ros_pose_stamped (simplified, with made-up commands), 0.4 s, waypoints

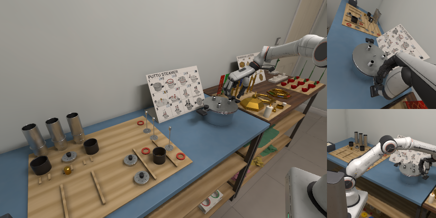R 498 -503 135, 0 0 -100, 86 51 0, 35, tips 21 38 176, 34 94 178, 9 95 178, -14 57 94, -30 56 84. Base. Camera 383 532 571, 46 -73 -50, -84 -54 2
pose: {position: {x: 0.4981, y: -0.5034, z: 0.1349}, orientation: {x: -0.497, y: -0.868, z: -0.001, w: 0.002}}
gripper: {position: 0.0354}
thumb: {thumb_x: 0.0210, thumb_y: 0.0379, thumb_z: 0.1764}
index: {index_x: 0.0339, index_y: 0.0943, index_z: 0.1780}
middle: {middle_x: 0.0090, middle_y: 0.0950, middle_z: 0.1782}
ring: {ring_x: -0.0138, ring_y: 0.0569, ring_z: 0.0940}
little: {little_x: -0.0298, little_y: 0.0559, little_z: 0.0841}
base: {forward: 0.0000, left: 0.0000, turn_left: 0.000}

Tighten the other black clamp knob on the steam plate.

pose: {position: {x: 0.4981, y: -0.5029, z: 0.1327}, orientation: {x: -0.497, y: -0.868, z: -0.001, w: 0.001}}
gripper: {position: 0.0212}
thumb: {thumb_x: 0.0211, thumb_y: 0.0449, thumb_z: 0.1764}
index: {index_x: 0.0339, index_y: 0.0855, index_z: 0.1780}
middle: {middle_x: 0.0090, middle_y: 0.0864, middle_z: 0.1776}
ring: {ring_x: -0.0138, ring_y: 0.0570, ring_z: 0.0942}
little: {little_x: -0.0301, little_y: 0.0560, little_z: 0.0839}
